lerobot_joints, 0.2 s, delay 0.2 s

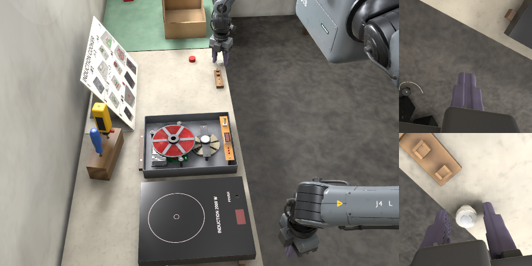R joints -13 69 -42 67 -32 -1 19, 165 -625 805, 0 0 -100, 80 -60 0, 43. L joints -21 80 -23 122 -55 -31 122, 221 400 968, 0 0 -100, 17 -99 0, 0. Torso joints 633. Base. Camera 536 810 1900, -13 -67 -73, -98 19 0
{"right_j1.pos": -12.6, "right_j2.pos": 68.8, "right_j3.pos": -42.2, "right_j4.pos": 66.5, "right_j5.pos": -32.1, "right_j6.pos": -0.9, "right_j7.pos": 18.8, "right_grip.pos": 46, "left_j1.pos": -20.8, "left_j2.pos": 79.6, "left_j3.pos": -22.7, "left_j4.pos": 122.2, "left_j5.pos": -55.3, "left_j6.pos": -30.6, "left_j7.pos": 122.4, "left_grip.pos": 0, "t1.pos": 633.4, "forward.pos": 0.0, "left.pos": 0.0, "turn_left.pos": 0.0}

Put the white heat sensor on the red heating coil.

{"right_j1.pos": -12.6, "right_j2.pos": 68.8, "right_j3.pos": -42.2, "right_j4.pos": 66.5, "right_j5.pos": -32.1, "right_j6.pos": -0.9, "right_j7.pos": 18.8, "right_grip.pos": 0, "left_j1.pos": -20.8, "left_j2.pos": 79.6, "left_j3.pos": -22.7, "left_j4.pos": 122.2, "left_j5.pos": -55.3, "left_j6.pos": -30.6, "left_j7.pos": 122.4, "left_grip.pos": 0, "t1.pos": 633.4, "forward.pos": 0.0, "left.pos": -0.1, "turn_left.pos": 0.0}
